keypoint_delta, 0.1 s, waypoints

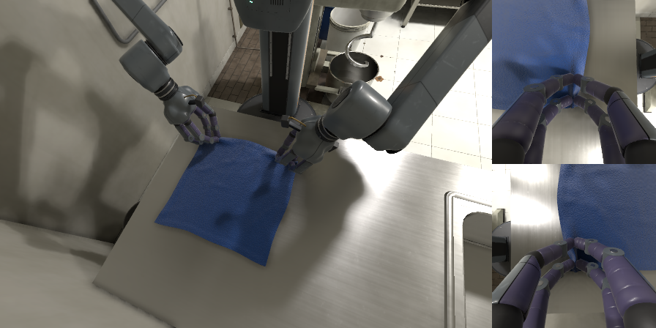R -170 568 398, 39 91 -15, -36 0 -93, 0, tips 22 -6 177, 22 8 178, -22 12 177, -22 -8 177. L 63 568 309, -39 91 15, 36 0 93, 0, tips 22 6 177, 22 -8 178, -22 -12 176, -22 9 177. Camera 1508, -9 89 46, 100 10 0

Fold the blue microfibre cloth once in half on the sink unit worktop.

R509490528503500506500501497t500511494i500482491m500484493r500517493 L509490528500500501500501501t500488494i500518491m500515494r500484492
